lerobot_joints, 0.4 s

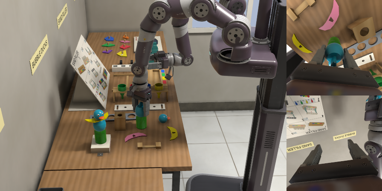R joints -23 43 69 80 0 -102 0, 469 -15 259, 92 39 1, -39 92 0, 84. L joints -6 57 29 81 1 14 -116, 446 149 88, -1 0 -100, 86 -51 -1, 55. Torso joints 862. Base. Camera 177 1563 963, 16 -86 -48, -99 -17 -1
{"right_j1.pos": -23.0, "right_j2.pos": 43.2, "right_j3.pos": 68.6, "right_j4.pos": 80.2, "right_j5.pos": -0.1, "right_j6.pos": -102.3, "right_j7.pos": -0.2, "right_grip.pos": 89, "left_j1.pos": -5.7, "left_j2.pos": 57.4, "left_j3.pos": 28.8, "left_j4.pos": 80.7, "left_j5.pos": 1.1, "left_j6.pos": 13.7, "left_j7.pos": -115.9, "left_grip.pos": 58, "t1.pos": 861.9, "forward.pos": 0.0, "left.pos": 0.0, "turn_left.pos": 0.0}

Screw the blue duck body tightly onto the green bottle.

{"right_j1.pos": -22.9, "right_j2.pos": 43.0, "right_j3.pos": 68.5, "right_j4.pos": 80.2, "right_j5.pos": -0.1, "right_j6.pos": -102.1, "right_j7.pos": -0.2, "right_grip.pos": 89, "left_j1.pos": -5.7, "left_j2.pos": 58.0, "left_j3.pos": 29.2, "left_j4.pos": 79.7, "left_j5.pos": 1.3, "left_j6.pos": 13.5, "left_j7.pos": -158.2, "left_grip.pos": 48, "t1.pos": 861.2, "forward.pos": 0.0, "left.pos": 0.0, "turn_left.pos": 0.0}
